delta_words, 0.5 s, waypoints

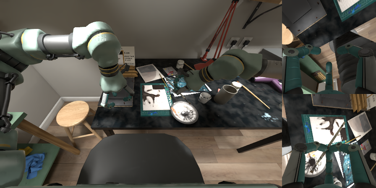R 181 365 375, -46 81 37, 57 -5 82, 4, tips 0 -14 132, 7 4 132, -7 4 132. L -101 339 273, 0 100 0, 100 0 0, 46, tips 0 31 133, 27 -15 133, -27 -15 132. Base. Head 0 47. Camera 1279, 0 74 68, 100 0 0

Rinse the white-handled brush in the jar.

R left 1 down 99 away 4 tipaway 1 ccw 1 tipleft 1 close 4t500503499i496497497m504498497 L right 0 close 1t500500500i499500500m501500500 B500500500
